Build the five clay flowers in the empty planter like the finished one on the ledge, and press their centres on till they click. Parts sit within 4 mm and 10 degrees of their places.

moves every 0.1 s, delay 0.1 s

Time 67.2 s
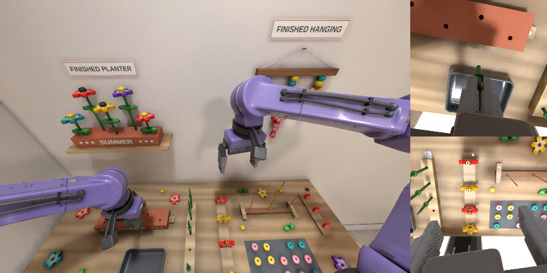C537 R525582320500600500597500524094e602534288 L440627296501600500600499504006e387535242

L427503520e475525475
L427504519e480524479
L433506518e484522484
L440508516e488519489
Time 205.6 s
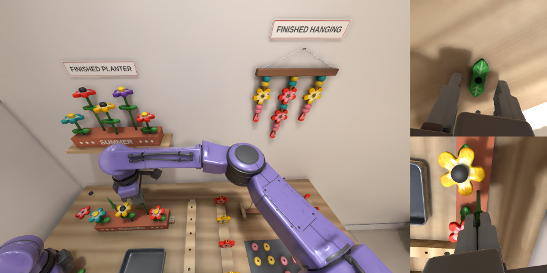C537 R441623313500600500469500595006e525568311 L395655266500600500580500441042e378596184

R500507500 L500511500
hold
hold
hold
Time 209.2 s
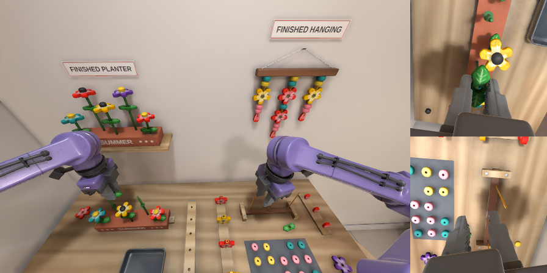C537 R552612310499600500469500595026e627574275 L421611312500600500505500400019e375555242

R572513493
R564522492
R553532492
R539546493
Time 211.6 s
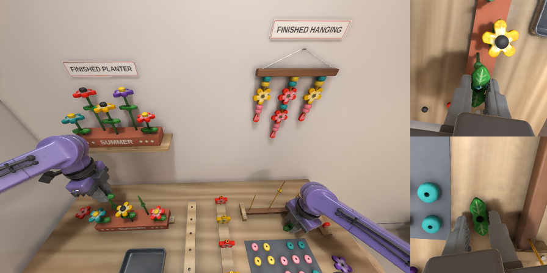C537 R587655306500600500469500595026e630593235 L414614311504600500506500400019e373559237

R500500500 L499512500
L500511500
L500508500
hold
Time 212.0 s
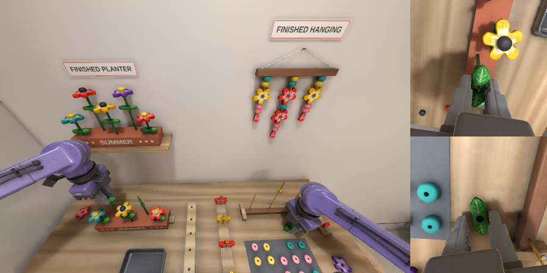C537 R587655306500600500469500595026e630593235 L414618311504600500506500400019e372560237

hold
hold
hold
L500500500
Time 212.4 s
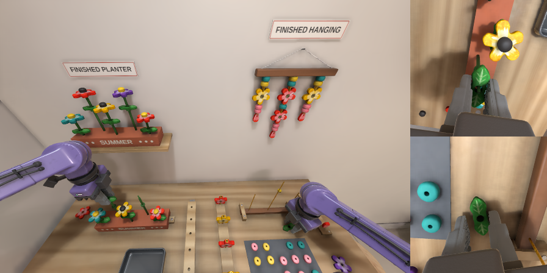C537 R586656306500600500469500595026e629593235 L413618312504600501506500400019e372560237

L500498500
L501497500
L501498500
L501501500
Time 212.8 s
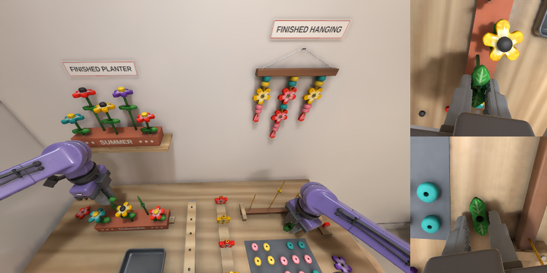C537 R587655306500600500469500595026e630593235 L414618311504600500506500400019e372560237

L501504500
L501505500
hold
hold
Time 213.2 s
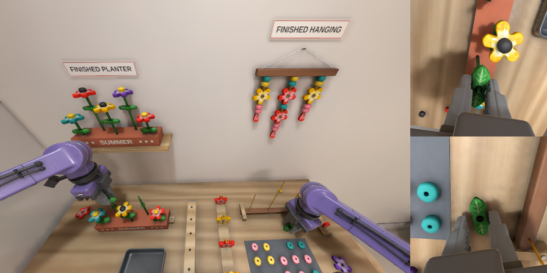C537 R586655306500600500469500595026e630593235 L414619311503600500506500400019e372560237

hold
L500500499
hold
R500500500501500502500 L500504500
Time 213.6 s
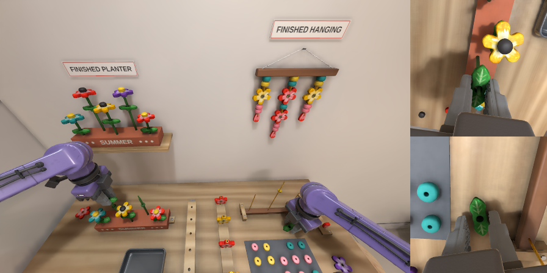C537 R586655306500600500469500595026e630593235 L414619311503600500506500400019e372560237

R500501501502500505500 L500512500
R500502501503500509500 L499521500e498511502
R500504501504500511500 L499527500
R501505501505500512500 L500525500
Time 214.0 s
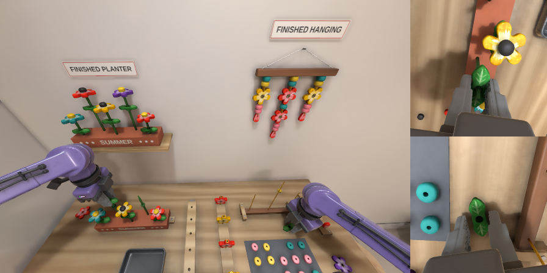C537 R586656307495600501469497595026e629595232 L414622311503600500506500400019e372561238

R500507500505501512500 L500519500
R500507500504501510500 L500512500
R500506500
hold
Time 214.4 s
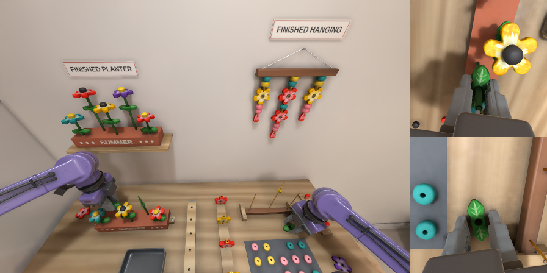C537 R587658307482598506471489595026e626599225 L414629311503600500506500400019e372564238

R500502500500500501500
hold
hold
R501500500500500500474 L500500500500500499517
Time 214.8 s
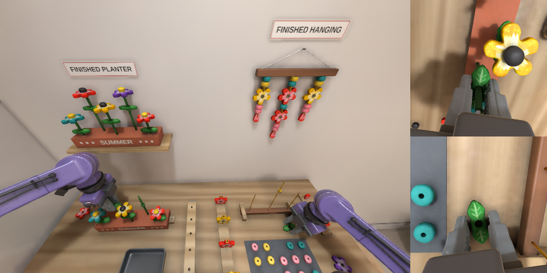C537 R587659307480598507471488595026e625600224 L414629311503600500506500400019e372564238

hold
hold
R500500500
R500495500 L500495500
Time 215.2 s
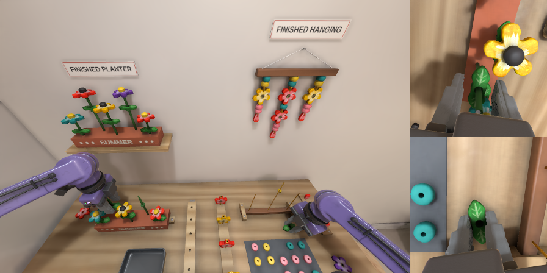C537 R587659307480598507471488595019e625600224 L414629311504600500506500400036e372565238

R499487500 L500487500
R499473500 L500474500
R498459500500501500500e504490503 L500461500
R496445501500502500500e506487506 L497456499
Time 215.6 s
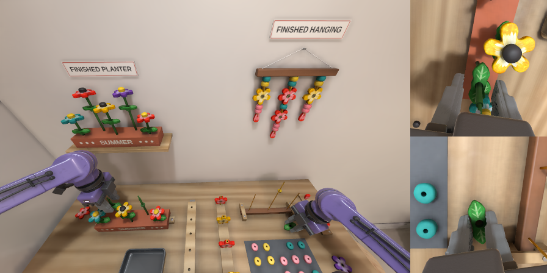C537 R587655307480598507471487595019e625599224 L414626311504600500506500400036e372563238

R494436502499503500500e509484512 L490460498500499501500
R488431504499503500500 L478472497500495501500
R482429506499503500500 L461485497499489501500
R472432508 L446497498499483500536
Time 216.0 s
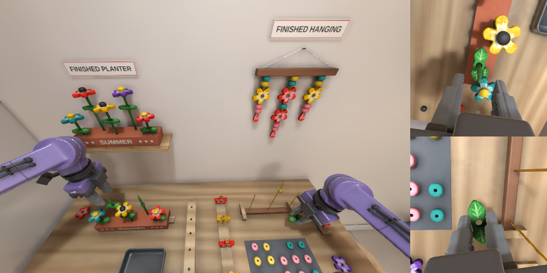C537 R585636307480598507474488596019e627594226 L411613311503600501507501400036e372560235

R462437509500502500500 L435507500500479501500
R451446510500503501500 L430516504500477501500
R441457510500503501500 L429524508500476501500
R434468510500503501500 L432532513500475501500e497514499
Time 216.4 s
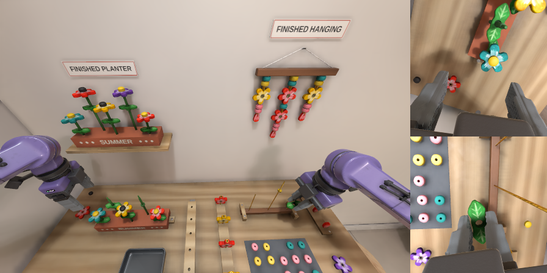C537 R575616310481598508477488596019e632585240 L393613311503600501527500404072e370562229

R428477509500503501500 L437540516500475502500
R426484507500503501500 L446551516499475502500
R424489505500503501500 L458560515499475502500
R424493503500503501500 L471565511500476502500
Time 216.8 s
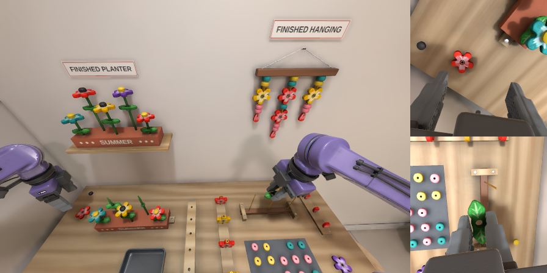C537 R554607313481598509480488597019e631577264 L372625315502600501553500415072e369567230

R424495502500503501500 L482565508500477502500
R424497502500503501500 L490556505500481501500
R423498501500503501500e446477568 L495544502500486501500
R423499500500503501500e438478562 L498530501500491500500
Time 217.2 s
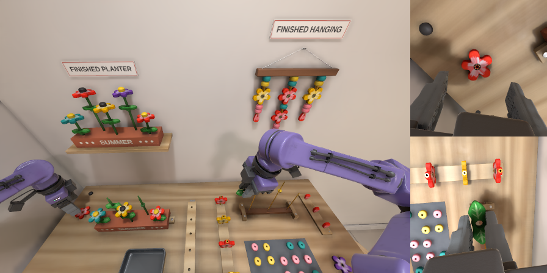C537 R530605313482598509483488598019e619569288 L364645317500600500573500431072e370570236

R423500499500503501500e433480555 L500516500
R423501499500503501500e430481547
R423501499501503501500e428482539 L501502500501499500500
R424502499501503501500e426486532
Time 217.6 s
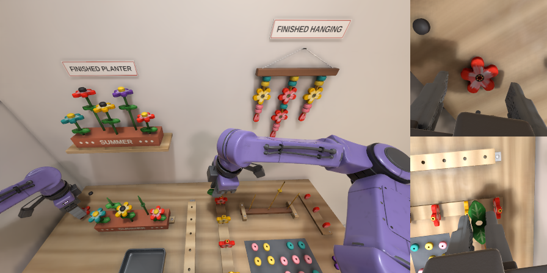C537 R505605313482598509486488598019e599562307 L364653318500600500578500437072e371571238

R424502499501503501500e425488525
R424502500500503501500e424491518
R423501500500503501500e424494512
R423501500500503501500e424495505
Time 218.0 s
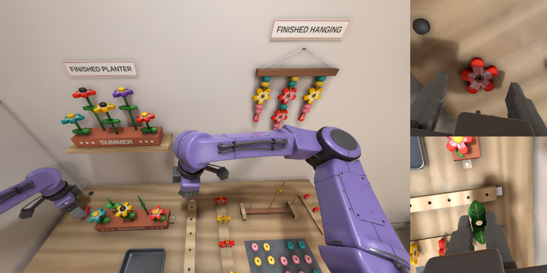C537 R481605312482598510489488599019e574558316 L364653318500600500578500438072e371572238

R423501500501503501500e425496499
R424501501501503501500e426498493
R425501501501503501500e429502488
R431503502501503501500e434505484
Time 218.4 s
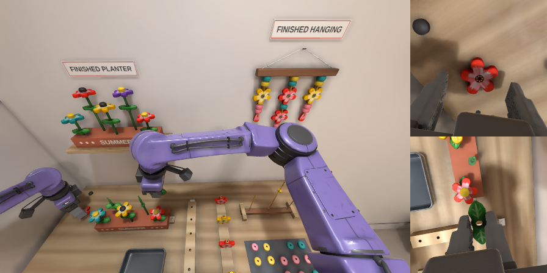C537 R457605312483598510493489599019e550556316 L364653318500600500578500438072e371571238

R440506502e443507483
R455508502501502501500e457507485
R471511502e472510491
R484510502e485508495
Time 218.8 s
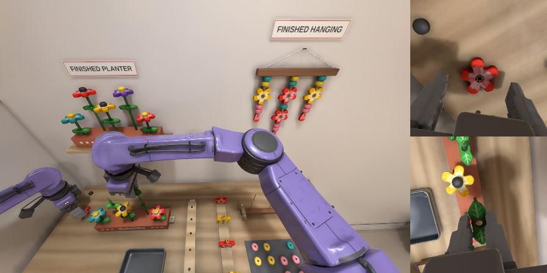C537 R437607312483598510495489599019e531557311 L364653318500600500578500438072e371571238

R493507502
hold
hold
hold
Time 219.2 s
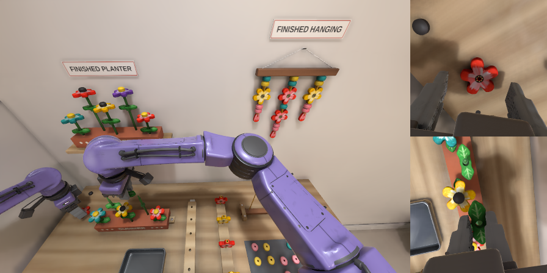C537 R433609312482598511496488599019e526559309 L364653318500600500578500437072e371571238

R509502502499500501500
R518504503498499501500
R523505503
R522506502498498501500
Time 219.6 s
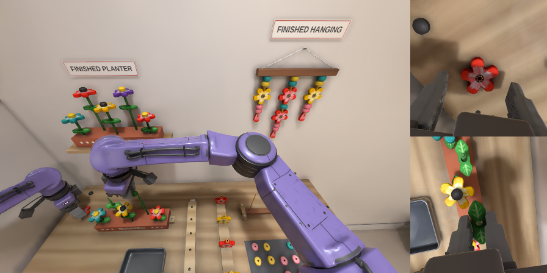C537 R436610313481598510496489599019e529560311 L364653318500600500578500437072e371571238

R515509501
R507512501
R502514500499500500500e501509503
R500513500e501511503
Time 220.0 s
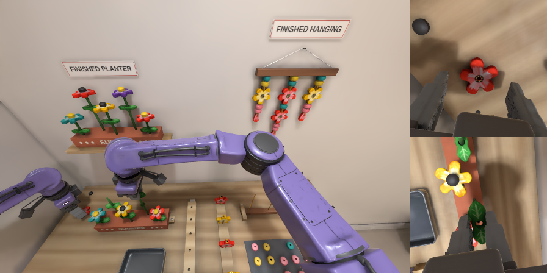C537 R440613313481598508494490599019e535560314 L364653318500600500578500437072e370571238

R501512500
R501511500
hold
R500504500
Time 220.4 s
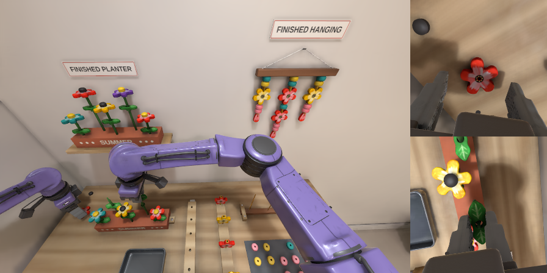C537 R440617313481598508495491599019e535564314 L364653318500600500578500437072e371572238

hold
hold
hold
R500509500 L500505500
R500517500 L500510500
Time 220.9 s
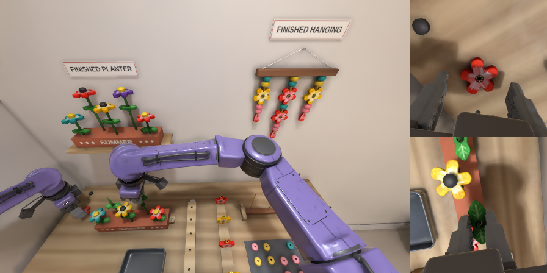C537 R440618314481598508495491599019e535564315 L364653318500600500578500437072e371572238

R500525500 L500516500e501506505
R500527500 L500518500e501507506
R500522500 L500515500e500508504
R501515499 L500510500
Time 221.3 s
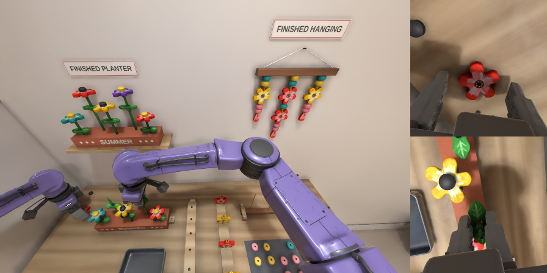C537 R440624314481598508495491599019e535567315 L364657318500600500578500437072e371572239

R501508499
hold
hold
R500500501500500500517 L500500500500500500460
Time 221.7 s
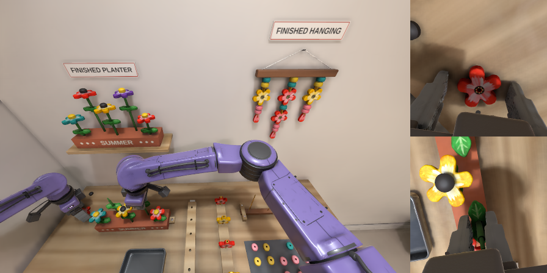C537 R440629313480598508495491599019e535569315 L364660318500600500578500438072e371575240

L500500500499500500460
L500500500499500500460
L500500500500500500460
R500499499 L500499500500501500490
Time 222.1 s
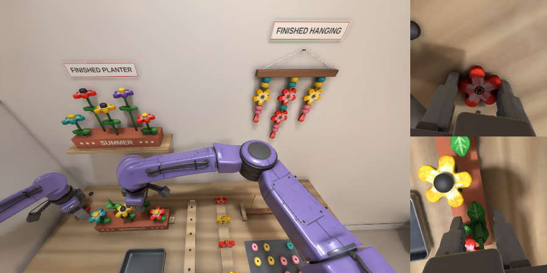C537 R440629314481598508495491599036e535569315 L364660318500600500578500437048e371575240

R500491499e499498499 L500491500500502500490
R500481500e500494499 L501481500499503500490
R500467500e502487498 L502465499499507499500
R502456500e501480497 L503450498498511498500
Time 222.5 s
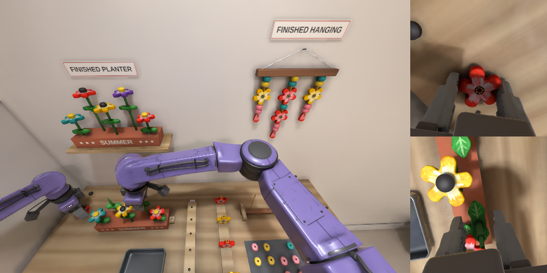C537 R440626313481598508494491599036e535568315 L364658318500600500577500436048e371574239

R506455498500500498500 L505438496497516498500
R513459495501500496500 L508431494496518497500
R528471490501500493500 L512427492496519498500
R544482485501500491527e526477501 L517427489497520499500
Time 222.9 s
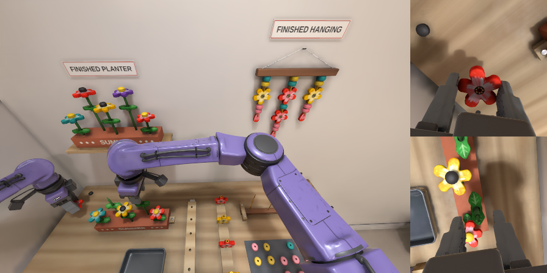C537 R442613313482598508494491599036e536561314 L365640317502600497567497426048e370569236

R560493482501501489500e536479503 L525430486498520500500
R570499480501501487500e542481503 L534435483499520500500
R576504482501500486500e545482501 L545444481499520500500
R578506484500498486500e548485499 L555455481500520501500
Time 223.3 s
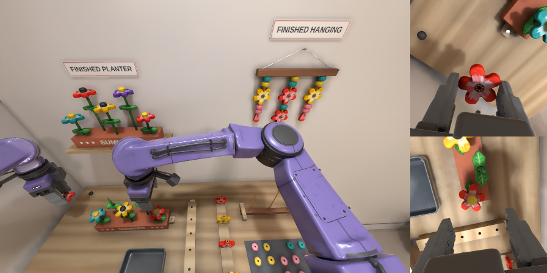C537 R458608308492599510494489599063e545554315 L372618313502600495549494413048e370564232

R578506488498495488500e554492499 L564470485500520501500
R578505492496493490500e561499498 L570483491501520501500
R578504497494492494500e570507496 L574495497502520500500
R578504501494492498500e577514490 L575504503503520499500
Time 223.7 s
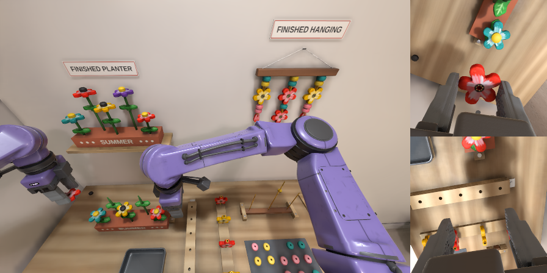C537 R482610305504599510489491599063e562550315 L391606309500600495529496404048e371560230

R577503504493492500500e581520484 L570509507503518499500
R576502506493492501500e582525476 L562512508503516499500
R576501506493492502500e581527466 L548512508502512499500
R575501506493492503500e578529457 L534512506502508499500
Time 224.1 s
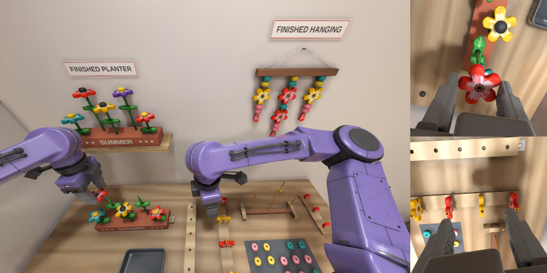C537 R506610306504600503480498598063e587556311 L413608310499600498509499400048e373556237

R575502503493492505500e576532446 L520508504
R574502500493491507500 L509505502501502499500
R574504496493491508500
R574505492493492509500
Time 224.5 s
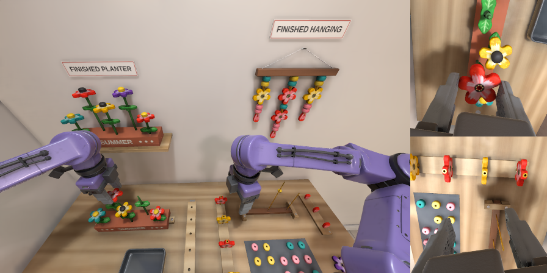C537 R530611308499600496471503596063e613566296 L421611312500600500502500400048e375556242

R573507488493492509500
R572508484494492510500
R571510480495492509500
R570511476496492508500
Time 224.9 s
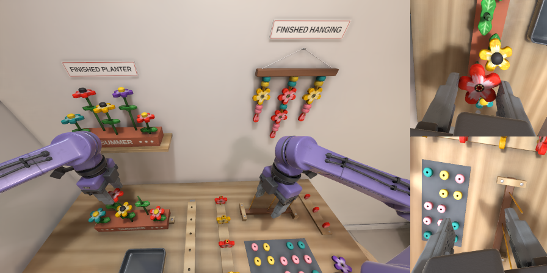C537 R553612305489599488462507592063e629577269 L421611312500600500502500400048e375556242

R569514473496492508500
R569516472497491508500
R567519470497491508500
R566522469497492507500
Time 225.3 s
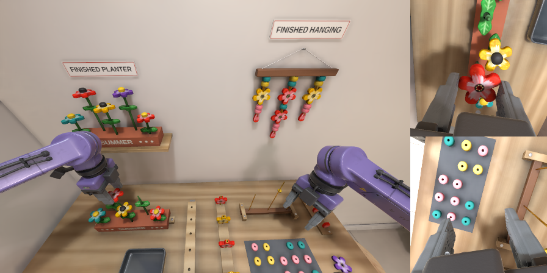C537 R575616298480597483453506588063e632587241 L421611312500600500502500400048e375556242

R564527469499493504500e479509438
R563532469501495502500e476504443
R560538470503497499500e474504447
R556543471503499497500e473507454
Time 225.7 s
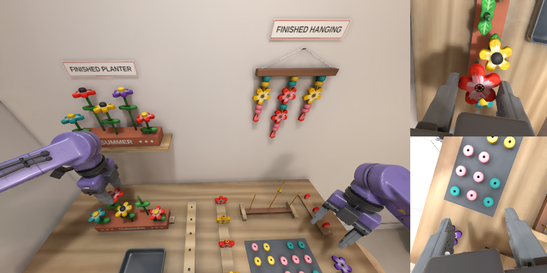C537 R596624289475595480446503584063e626592220 L421611312500600500502500400048e375556242

R547548475503499496500e476506463
R538550479503500496500e484479470
R529550485504500496500e492462480 L500500500
R522549489504500496500e497462488
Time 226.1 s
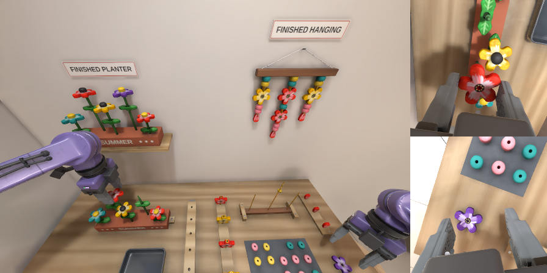C537 R612638281477596483445501584063e618593207 L421611312500600500502500400048e375556242

R515542494504500496500e499476495
R509533496e499490497
R505521498502500498500e500495500
hold
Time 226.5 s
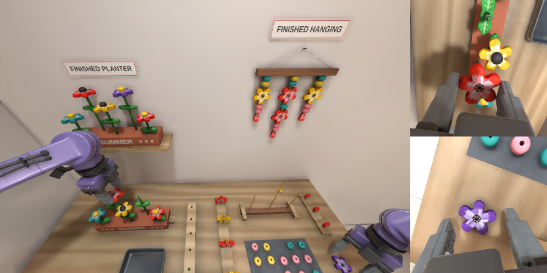C537 R617652279480597487445500584063e618583204 L421611312500600500502500400048e375556242

R501504500
hold
hold
L492500499
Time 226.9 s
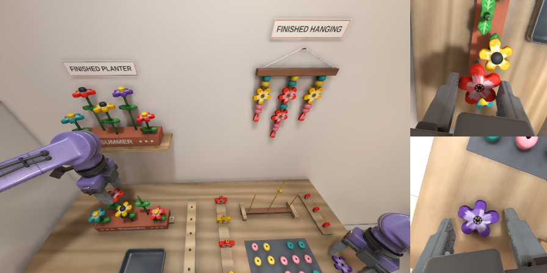C537 R618654279481597488445500584063e618582204 L421611312500600500502500400048e375556242

L484501498501499501500
L479502498
L480503498501499501500
L486503499501499501500
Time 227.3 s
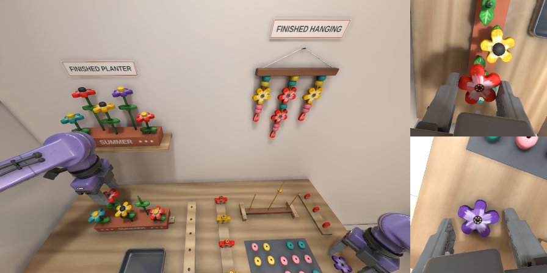C537 R618654279481597488445500584063e618582204 L417611312499600501503501400048e374557240

L493503500
L498505500
L500506500
hold
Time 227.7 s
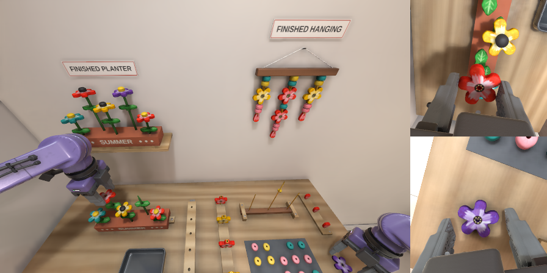C537 R618654279481597488445500584063e618582204 L414612311499600502503502400048e373558238

hold
hold
hold
R500503500500499500509 L498505500
R500507500e502497502 L496510501
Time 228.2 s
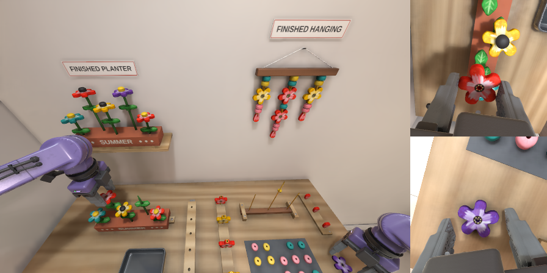C537 R618654279481597488445500584063e618582204 L414613311499600502503502400048e373558238

R500510500e503494503 L495511502
R500512500e504493505 L496509502
R500510500e504492505
R500507500e503492503
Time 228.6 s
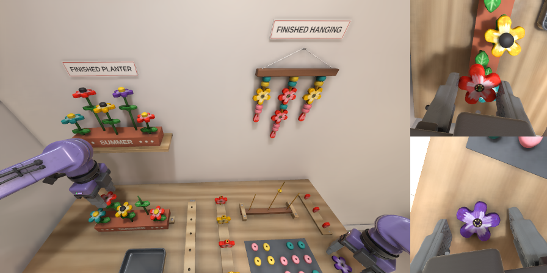C537 R618658279481597487445500583072e619581205 L413617312499600502503502400048e373559238

Re502494503
hold
hold
R500500500500500500460 L500500500500500500516
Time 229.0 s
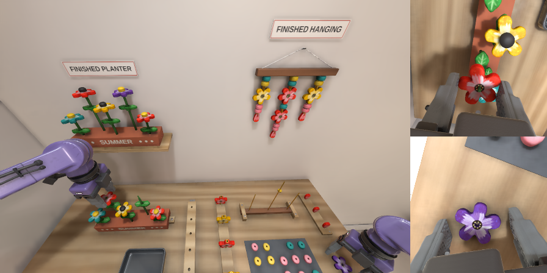C537 R618659279481597488445500583072e620579206 L413617312499600502503502400048e373560238

R500500500500500500460
R500500500500500500460
R500500500500500500490
R500499500500500500490 L500498500
R500491500500500500490e501489501 L500491500e500500500
